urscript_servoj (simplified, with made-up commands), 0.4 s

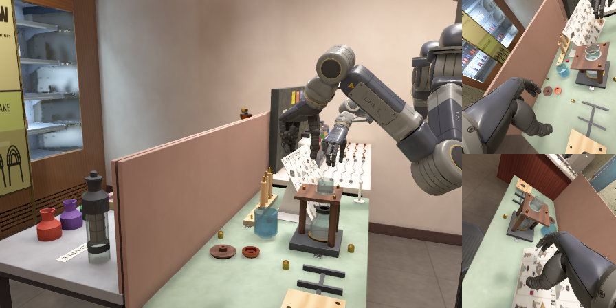R joints 83 54 -95 109 81 -70 -48, 377 -202 236, 1 0 -100, 34 94 1, 69, tips 15 5 124, 24 88 126, 6 89 126, -10 40 66, -21 39 59. L joints 77 55 -47 100 78 -101 -34, 418 369 382, 0 0 -100, -77 64 0, 74, tips 15 -2 124, 23 -91 125, 6 -91 125, -10 -41 66, -21 -39 59. Torso joints 670. Base. Camera 263 1254 559, 35 -91 -21, -93 -36 1
right: servoj([1.4554, 0.9444, -1.6649, 1.9012, 1.4178, -1.2297, -0.8460])
right: rq_move(71)
right: set_thumb([0.015, 0.005, 0.124])
right: set_index([0.024, 0.088, 0.126])
right: set_middle([0.006, 0.089, 0.126])
right: set_ring([-0.010, 0.040, 0.066])
right: set_little([-0.021, 0.039, 0.059])
left: servoj([1.3521, 0.9575, -0.8240, 1.7421, 1.3657, -1.7658, -0.5936])
left: rq_move(60)
left: set_thumb([0.015, -0.002, 0.124])
left: set_index([0.023, -0.091, 0.125])
left: set_middle([0.006, -0.091, 0.125])
left: set_ring([-0.010, -0.041, 0.066])
left: set_little([-0.021, -0.039, 0.059])
set_torso([0.670])
set_base([0.000, 0.000, 0.0000])

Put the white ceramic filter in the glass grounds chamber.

right: servoj([1.5647, 1.0113, -1.6172, 1.6649, 1.6296, -1.3829, -1.3050])
right: set_index([0.024, 0.089, 0.126])
right: set_ring([-0.010, 0.041, 0.065])
right: set_little([-0.021, 0.040, 0.059])
left: set_thumb([0.015, -0.003, 0.124])
left: set_ring([-0.010, -0.041, 0.065])
set_base([0.000, 0.000, -0.0003])
